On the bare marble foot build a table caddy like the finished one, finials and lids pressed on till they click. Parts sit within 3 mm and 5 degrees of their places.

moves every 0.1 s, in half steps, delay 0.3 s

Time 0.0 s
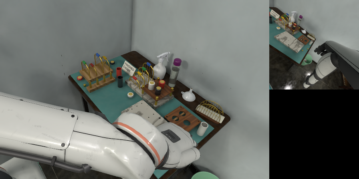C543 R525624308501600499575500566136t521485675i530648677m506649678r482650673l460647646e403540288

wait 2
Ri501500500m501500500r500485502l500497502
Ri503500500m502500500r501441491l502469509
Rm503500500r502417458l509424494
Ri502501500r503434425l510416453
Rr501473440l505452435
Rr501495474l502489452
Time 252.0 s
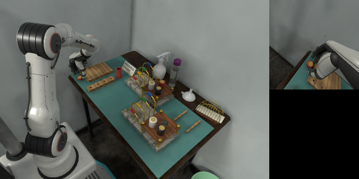C543 R424687481500600500425500566050t521531677i534602678m509602678r486557593l469555584e435571375

hold
hold
R500506500502500501500t501502500i500499500m500499500
R499516502t501508499i499496499m500497499r500500498l501501498
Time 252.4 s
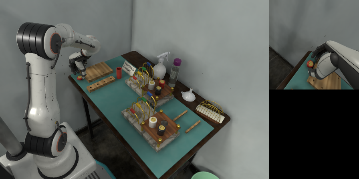C543 R424687481500600500425500567050t521531677i534602678m509602678r486557593l469555584e435571375

R500524500t500503500i500498500m500499500r499500500l501500500
R498526499t500499500m500499500r500500501
R500516497l500500501
hold
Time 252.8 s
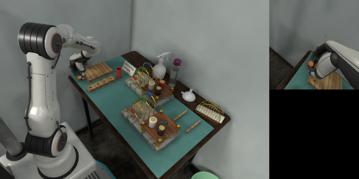C543 R423690481499600501425499566042t522536676i533599678m509600677r486557592l470556583e435572377

hold
Rt500502500i500497500m500498500
Rt500504500i500495500m500496500
Rt500504500i500494500m500496500
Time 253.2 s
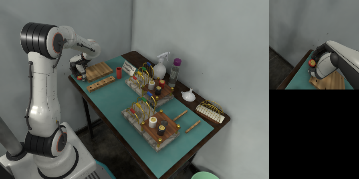C543 R423692481499600501425499566045t521533676i534600678m509600677r486557594l470556584e436573378

Rt500504500i500494500m500496500
Rt500503500i500494500m500496500
Rt500503500i500494500m500496500
Rt500499500i500500499m500496500
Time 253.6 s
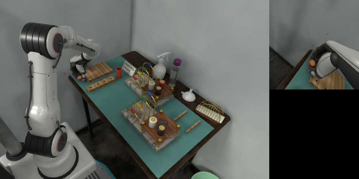C543 R423692481499600501425499566035t522538676i534593678m509595677r486557594l470556584e436573378

Rm500496500
Rt500499500m500496501
Ri500501500m500496500
Rt500504499i499500500m500500499
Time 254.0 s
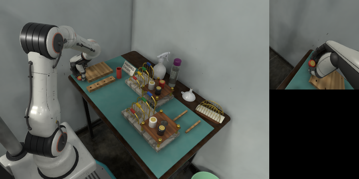C543 R423692481499600501425499566033t521537677i534592678m509590678r486557594l470556584e436573378

Rt501509498i499497499m500499498r500501497l500500497
Rt501510498r500500496l501501496
Rm500496499r500500496
Rt500509498i500496499m500495498r500500496l501501496
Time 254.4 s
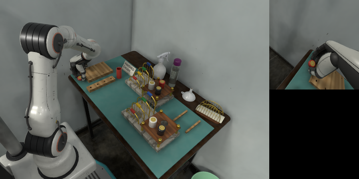C543 R423692481499600501425499566031t522539676i533592677m509590677r486557593l470556584e436573378

Rt500510498i499495499m500494498r499500496
Rr499500496l500501497
Rr500501496l500501497
Rr500501496l500501497
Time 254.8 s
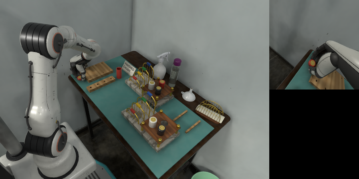C543 R423692481499600501425499566029t522540676i534592677m509589677r486557587l470557578e436573378

hold
Ri500495499r500501497l500501497
hold
Rr500502498l500501498
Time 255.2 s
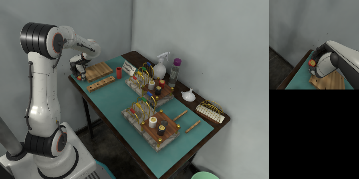C543 R423692481499600501425499566029t522540676i533592677m509589677r486558583l469558575e436573378

hold
Rr499502499
hold
hold
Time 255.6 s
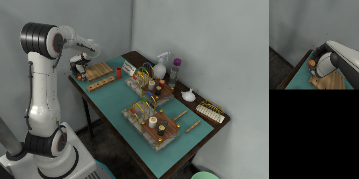C543 R423692481499600501425499566029t522540676i534591677m509589677r486560580l469559572e436573378

hold
hold
hold
R501482498
